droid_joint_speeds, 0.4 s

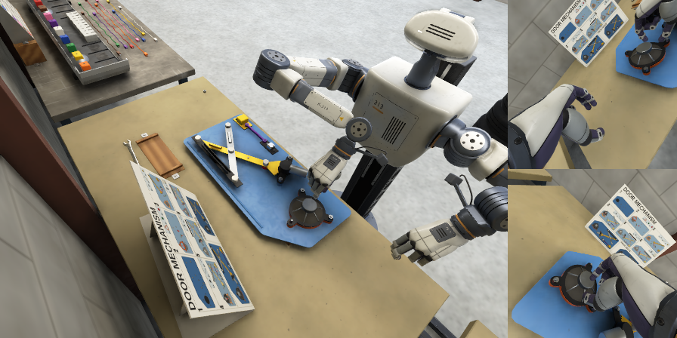R joints 106 17 -97 125 62 -90 105, 437 26 116, 6 0 -100, 100 7 6, 14, tips 15 26 124, 15 68 125, 7 43 74, -10 41 66, -21 39 59. L joints 58 87 -37 131 90 -71 21, 421 300 162, 0 -1 -100, -91 42 0, 47, tips 15 -16 124, 24 -78 125, 6 -78 125, -10 -41 66, -21 -39 60. Torso joints 616. Base. Camera 946 257 826, -43 -47 -77, -78 63 6

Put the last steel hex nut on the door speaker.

[0.04, 0.71, -0.06, 0.44, -0.02, 0.13, -0.24, 0.84, 0.000, 0.000, 0.000, 0.000, 0.000, 0.000, 0.000, 0.000, 0.000, 0.000, 0.000, 0.000, 0.000, 0.000, 0.000, -0.01, 0.01, 0.00, 0.00, 0.00, 0.02, -0.01, 0.52, 0.000, 0.000, 0.000, 0.000, 0.000, 0.000, 0.000, 0.000, 0.000, 0.000, 0.000, 0.000, 0.000, 0.000, 0.000, 0.001, 0.000, -0.001, 0.001]
